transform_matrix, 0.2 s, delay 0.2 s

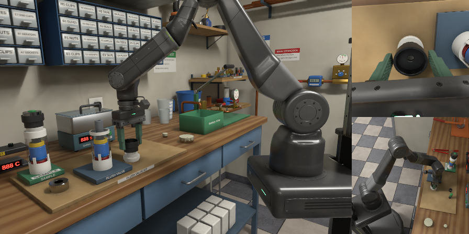R 576 -116 74, 0 0 -100, 61 79 0, 66. Base. Camera 409 684 321, 1 -98 -19, -100 0 -3
matrix: -0.795 0.607 -0.001 0.576 0.607 0.795 0.002 -0.116 0.002 0.001 -1.000 0.074; gripper: 0.066
base: 0.000 0.000 0.000

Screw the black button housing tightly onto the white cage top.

matrix: -0.970 -0.243 -0.004 0.576 -0.243 0.970 0.001 -0.116 0.003 0.002 -1.000 0.075
